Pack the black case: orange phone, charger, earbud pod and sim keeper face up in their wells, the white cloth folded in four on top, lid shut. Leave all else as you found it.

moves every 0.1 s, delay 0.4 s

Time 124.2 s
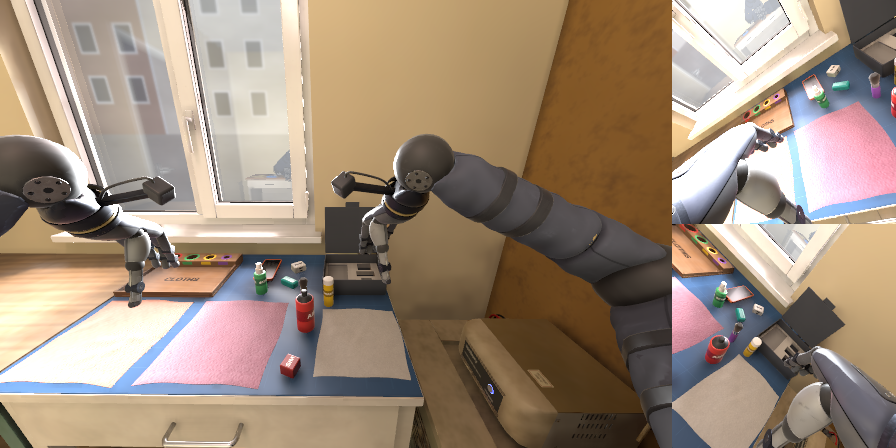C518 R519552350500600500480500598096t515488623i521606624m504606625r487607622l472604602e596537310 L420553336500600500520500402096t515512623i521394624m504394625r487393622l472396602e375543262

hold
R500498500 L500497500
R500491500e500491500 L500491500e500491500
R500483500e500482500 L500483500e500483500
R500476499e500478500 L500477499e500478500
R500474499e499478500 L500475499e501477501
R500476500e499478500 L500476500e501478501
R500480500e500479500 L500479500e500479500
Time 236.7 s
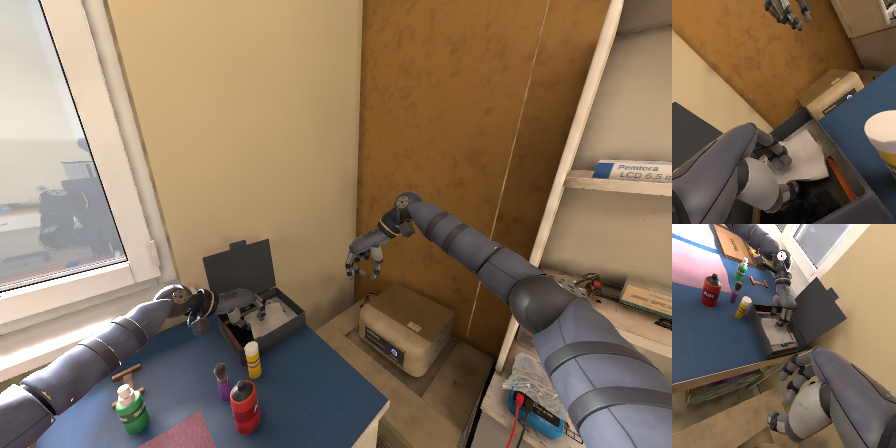C518 R519582385500600500401500511028t515520624i521578625m505548620r490538559l479537554e581556321 L441617380525594524431534436023t515473625i521435625m504435625r490462558l479462554e391584279

L493495494
L488488489499499500500
L490474491498496502500
L496462496497493503500
L499466500496488503500
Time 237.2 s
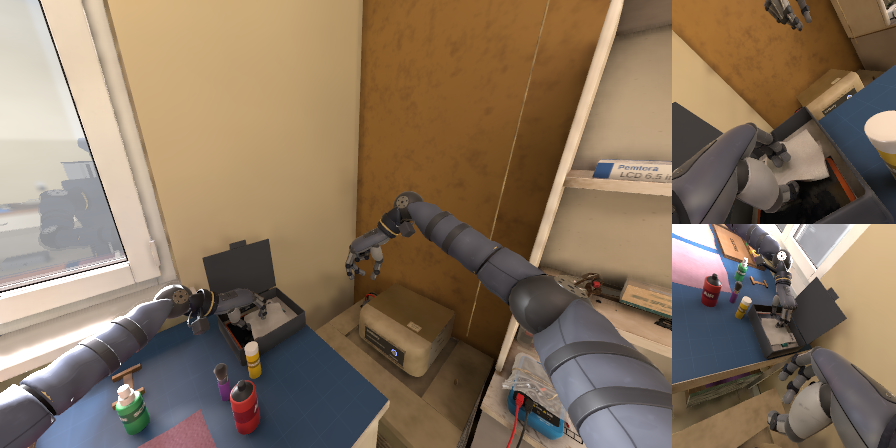C518 R519582385500600500401500511028t515520624i521578625m505548620r490538559l479537554e581556321 L441617380525594524431534436027t515474625i521431625m504431625r490462558l479462554e390584279

L501478502497484502500e494475500
L501484503498482501500
L501484503498481500500
L502484503498481500500
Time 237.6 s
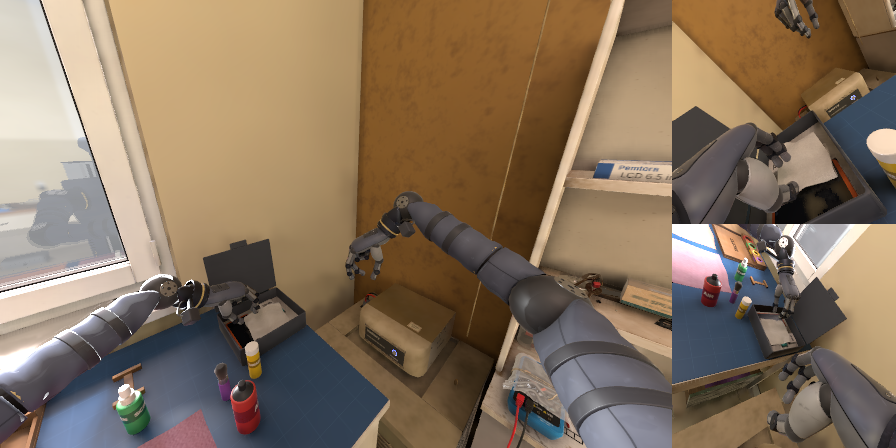C518 R519582385500600500401500511028t515520624i521578625m505548620r490538559l479537554e581556321 L438607377521595523434531431027t515474625i521431625m504431625r490462558l479462554e386578277

L502484504498482501500
L502484504497482501500
L502483505498481501500
L501483505498481501500
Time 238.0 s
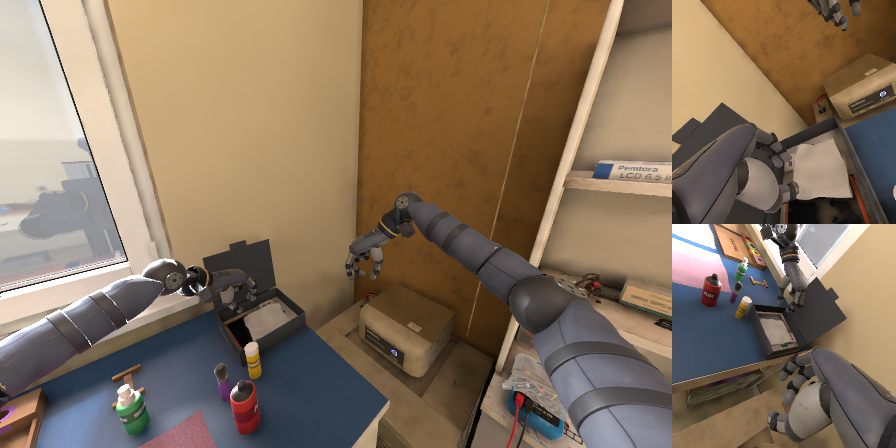C518 R519582385500600500401500511028t515520624i521578625m505548620r490538559l479537554e581556321 L438599378513596523454527415027t515474625i521431625m504431625r490462558l479462554e384569277

L501482505499482501500
L501482505502483501500
L502482504507484502500
L501482504510485503500
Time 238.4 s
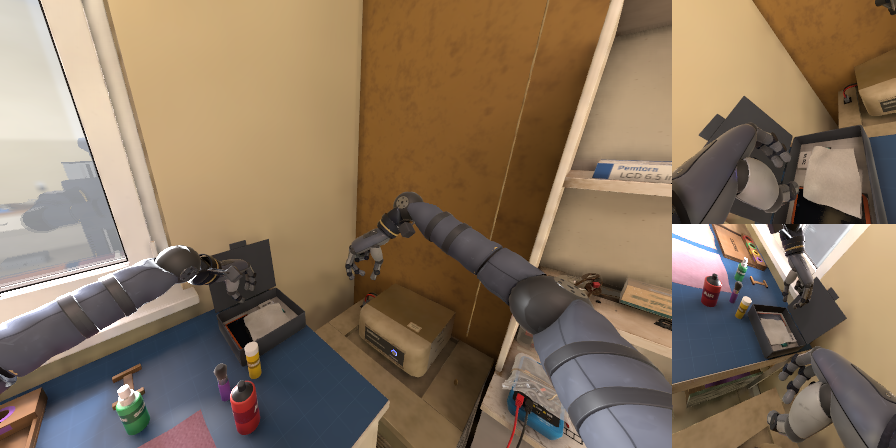C518 R519582385500600500401500511028t515520624i521578625m505548620r490538559l479537554e581556321 L438592380505597523479523405027t515474625i521431625m504431625r490462558l479462554e386563279

L501482504511486503500
L501481505511486503500e509492507
L502480506512485503500e512489508
L502480505512486504500e513493509
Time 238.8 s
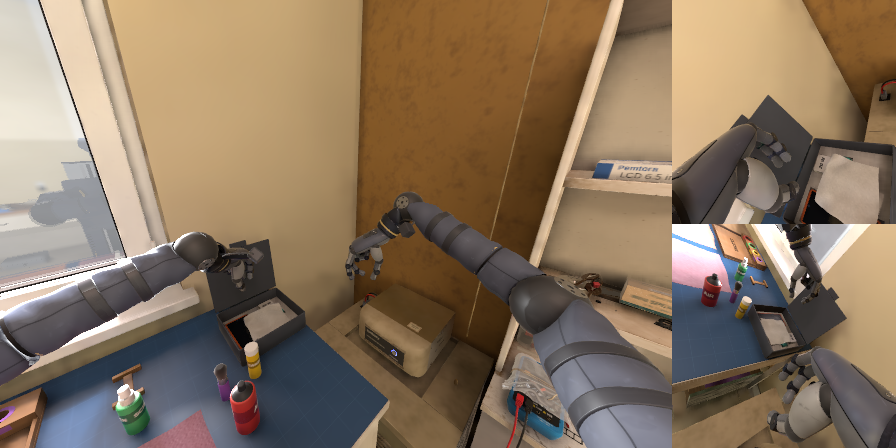C518 R519582385500600500401500511028t515520624i521578625m505548620r490538559l479537554e581556321 L438583383496596529506529404027t515474625i521431625m504431625r490462558l479462554e391557284

L501482505511486504500e515495510
L500484507511485503500
L499487508511486503500
L497486511510488503500
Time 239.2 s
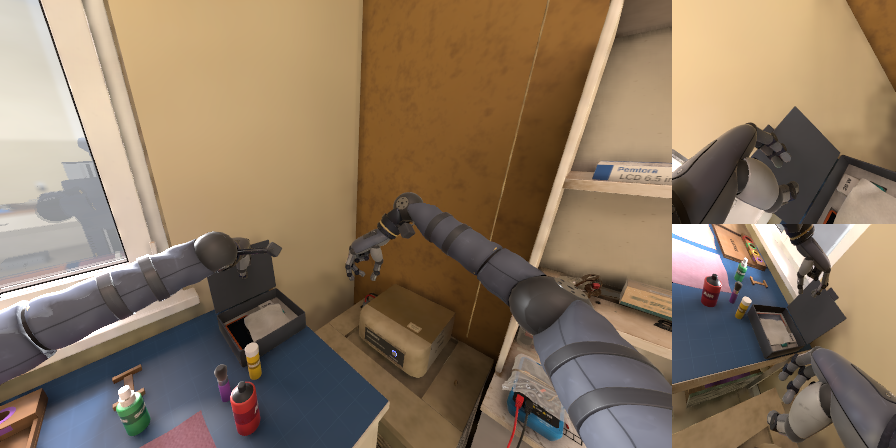C518 R519582385500600500401500511028t515520624i521578625m505548620r490538559l479537554e581556321 L438575385486590541522543413027t515474625i521431625m504431625r490462558l479462554e394555286

L493486516508490502500
L486489525504494501500
L480494531
L481503528
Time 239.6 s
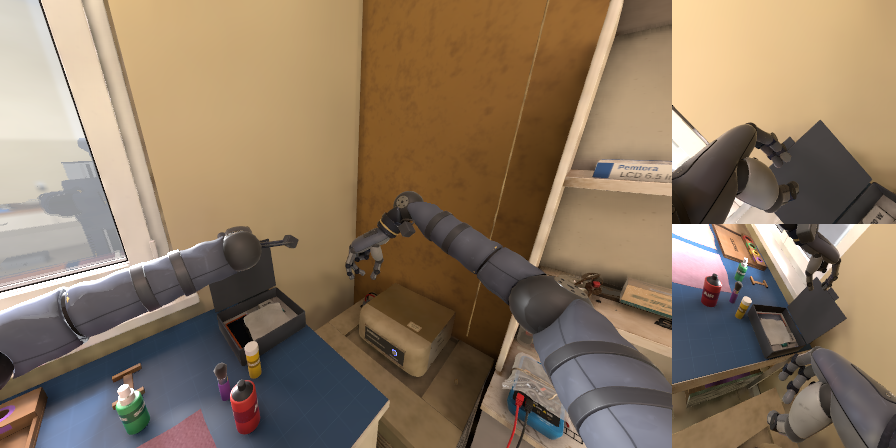C518 R519581385500600500401500511028t515520624i521578625m505548620r490538559l479537554e581556321 L437567389472581551537558428027t515474625i521431625m504431625r490462558l479462554e401553290

L486512521e506504503
L492518511
L498520503
L500514500
